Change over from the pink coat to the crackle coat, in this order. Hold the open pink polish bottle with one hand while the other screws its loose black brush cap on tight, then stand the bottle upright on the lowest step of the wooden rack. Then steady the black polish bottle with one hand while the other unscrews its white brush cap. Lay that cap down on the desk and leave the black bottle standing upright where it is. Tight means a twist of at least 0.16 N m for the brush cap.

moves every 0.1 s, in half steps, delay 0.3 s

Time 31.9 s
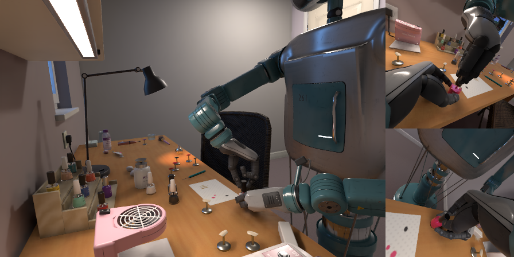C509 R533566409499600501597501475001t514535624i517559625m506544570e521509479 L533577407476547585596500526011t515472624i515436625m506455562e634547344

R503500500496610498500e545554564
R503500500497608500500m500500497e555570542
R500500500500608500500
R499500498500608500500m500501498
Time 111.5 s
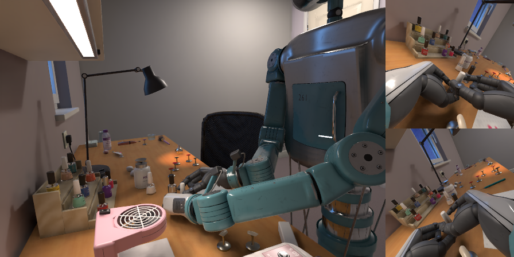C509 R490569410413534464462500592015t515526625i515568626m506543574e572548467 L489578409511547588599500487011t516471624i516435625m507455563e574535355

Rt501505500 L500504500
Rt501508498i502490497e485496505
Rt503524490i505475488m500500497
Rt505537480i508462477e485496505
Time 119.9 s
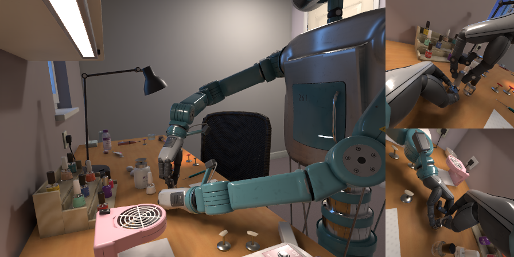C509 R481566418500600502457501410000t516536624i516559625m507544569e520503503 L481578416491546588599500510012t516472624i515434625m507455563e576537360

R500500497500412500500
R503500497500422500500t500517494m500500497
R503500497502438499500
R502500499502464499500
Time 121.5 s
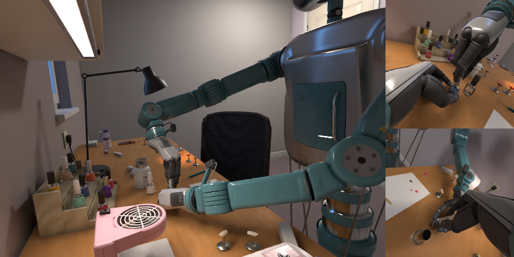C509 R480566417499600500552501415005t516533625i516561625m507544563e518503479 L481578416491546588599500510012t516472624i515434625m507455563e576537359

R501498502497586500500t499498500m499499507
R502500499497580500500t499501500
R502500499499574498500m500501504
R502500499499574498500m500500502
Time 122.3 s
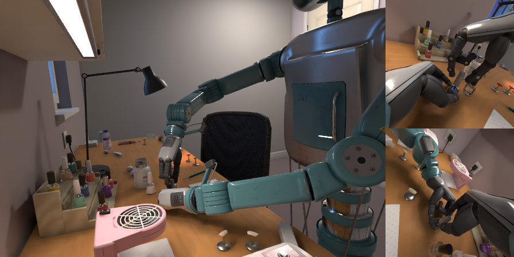C509 R480566417499600501455501411012t515527624i516566625m506543572e519501503 L481578416491546588600500510012t515471624i515434625m507455563e576537360

R497500500498600501500
R498500501500600500500e503526426
R498502501502598499500
R498502501503584500500
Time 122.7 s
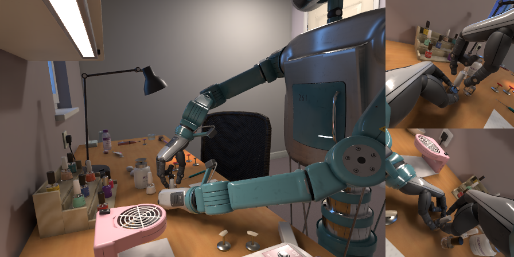C509 R480566417500600500410500457012t515527624i516566625m506544574e521508499 L481578416491546588600500510012t515471624i515434625m507455563e576537360

R501502502503566500500
R503502500501540502500
R500500500500516500500
hold
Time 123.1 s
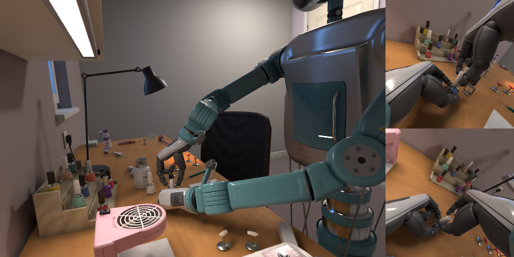C509 R480566418500600500403500523012t515527624i516566625m506544574e522513484 L481578416491546588600500510012t515471624i515434625m507455563e576537360

R500500500
Rt500501501i499498500
Rt500504500i500495500
R500502500500498500500i500495500
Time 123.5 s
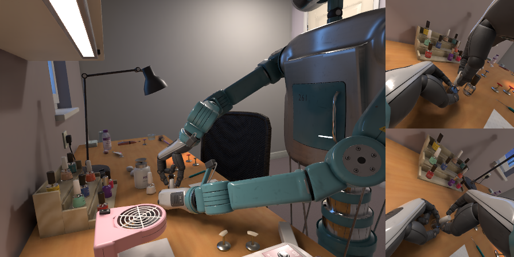C509 R480566418500600500409500540012t515527624i516566625m506544574e523514478 L481578416491546588600500510012t515471624i515434625m507455563e576537360

R500502500500496500500t500505500i500494500
R500502500500496500500t500504500i500494500
R500502500500492500500t500504500i500499500
R502502499500486500500t500501500i501496499
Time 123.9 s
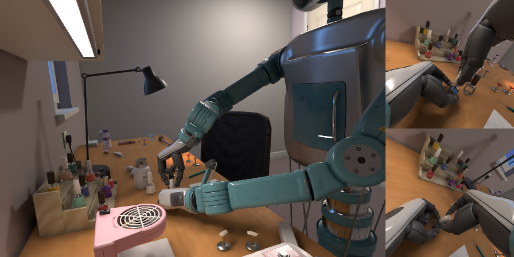C509 R480566418499600500408500540008t515530624i515562626m507544574e523514479 L481578416491546588600500510012t515471624i515434625m507455563e576537360

R500502500500466500500t501508497i502489496m500500498e493490532
R500500500500440500500t501514495i503482494m500500497
R500500500500416500500t501517494i503480492m500500497
R500500497500400500500m500500497e493474580
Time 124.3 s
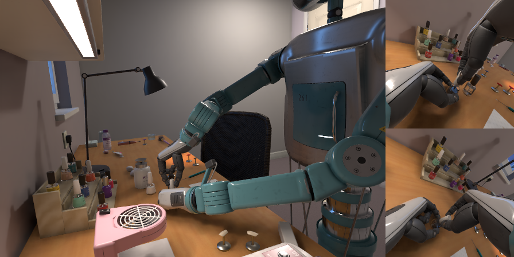C509 R480566418499600500406499534004t515533625i515560626m506544574e523514480 L481578416491546588600500510012t515472624i515434625m507455563e576537360

R500500497500394500500m500500497
R502500499500394500500t501515495i503484494m500500497
R502500499499404498500t500509497i502490496m500500497e491460539
R500500500499416498500t500511497i502488496m500500497
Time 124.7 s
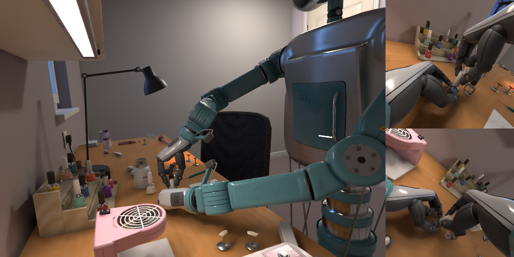C509 R480566417499600501402499478002t516534624i516558625m507544571e521510494 L481578416491546588600500510012t515472624i515435625m507455563e576537360

R499500498500424500500i502487495m500500497
R499500498500428500500t501514496i503485495m500500497
R499500498500430500500t501516495i503483494m500500497
R499498498500428500500t501518494i503482493
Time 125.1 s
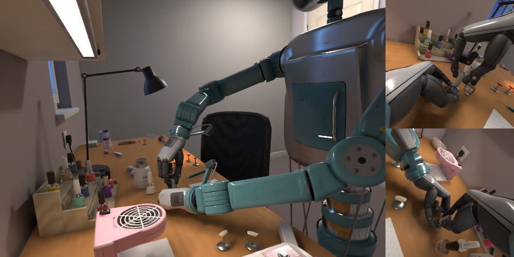C509 R480566418500600501440500420002t515534624i516558625m507544567e519502503 L481578416491546588600500510012t515472624i515435625m507455563e576537359

R500500500500422500500m500501498
R502500499500414500500
R502500499500414500500
R500500497500422500500
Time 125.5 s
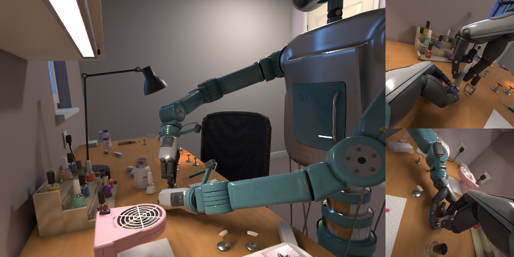C509 R480566418499600501488501401002t516534624i516558625m507544564e518501500 L481578416491546588599500510012t515472624i515434625m507455563e576537359

R502500499500444500500
hold
R500500500501492502500
Rt500515495i503485495
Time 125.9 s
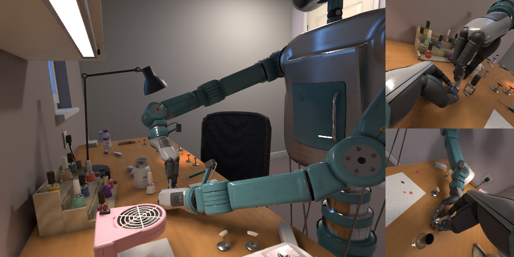C509 R480566417500600500546500411003t516534624i516558625m507545563e518502483 L481578416491546588599500510012t515472624i515434625m507455563e576537359

Rt499509497i502490497
Rt500505499i501495499
R500500500502502499500t500501500i499500500
R500500500502504499500t500499500i499501500
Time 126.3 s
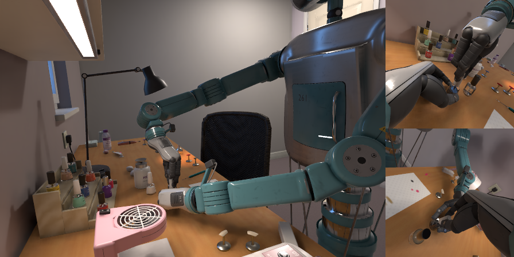C509 R480566417499600500556500417003t516534624i516558626m507545563e518502478 L481578416491546588599500510012t515472624i515434625m507455563e576537359

R500502500500506500500i499501499
R500502500500514500500t500499499i500502499
R500500500500528500500t500498500i500503500
R500500500500550500500t500494500i500507500m500499504
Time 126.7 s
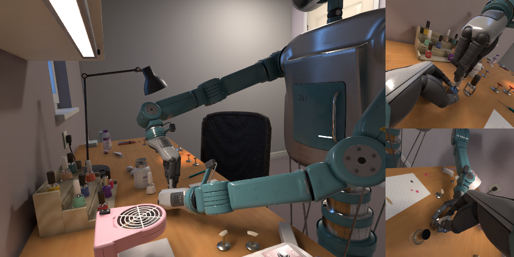C509 R480566417500600501555501416005t516532625i516559626m507545563e518502478 L481578416491546588599500510012t515472624i515434625m507455563e576537359

R498500501500576500500t499495500e505498591
R498500501497588500500t499498500m500499507
R500500500497584500500t499501500m500500505
R502500499499578498500m499501504
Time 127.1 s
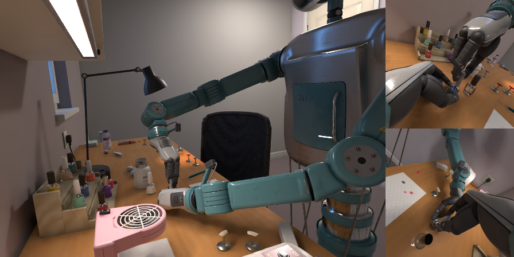C509 R480566417499600501536501407010t516529624i516563625m507545564e518503487 L481578416491546588600500510012t515472624i515434625m507455563e576537359

R502500499499576498500m499500502e508506530
R503500500499576498500m500500502
R498500501499580498500m500500502
R497498500498588501500m500500502
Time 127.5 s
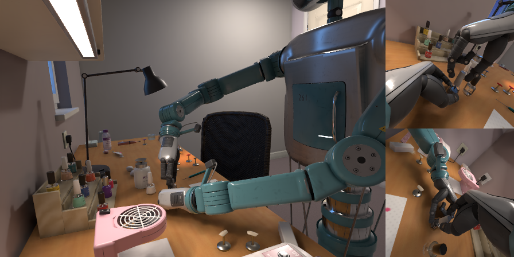C509 R480566417499600501476501403013t515527624i516567625m507544570e518500501 L481578416491546588600500510012t515472624i515435625m507455563e576537360

R497500500498596501500
R497500500498600501500
R497502500500600500500m500499501 Lt502478493i504524491
R498502501502600499500
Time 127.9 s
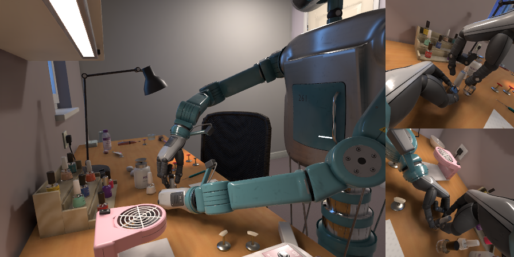C509 R481566418500600501426501433013t515527624i516567625m506544573e520505503 L481578416491546588600500510012t515472624i515434625m507455563e576537359

R500502503503594500500m500500501
R501502502503578500500e507510425
R503502500502556499500
R500500500500528500500
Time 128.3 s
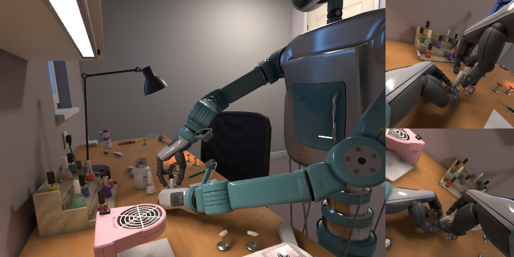C509 R480566417500600499400500499013t515527624i516567625m506543574e522513490 L481578416491546588600500510012t515472624i515435625m507455563e576537359

hold
hold
R500502500502500499500
hold
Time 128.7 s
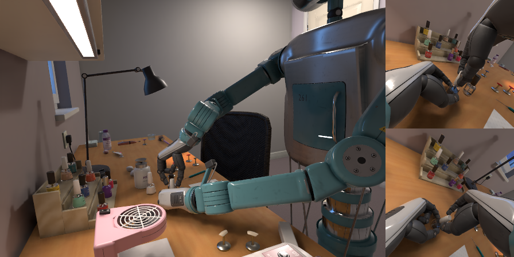C509 R480566418500600500408500539013t515527624i516567625m506544574e524515479 L481578416491546588600500510012t515472624i515435625m507455563e576537359

hold
Rt500505500i500496500
hold
R500500500500498500500t500505500i500495500
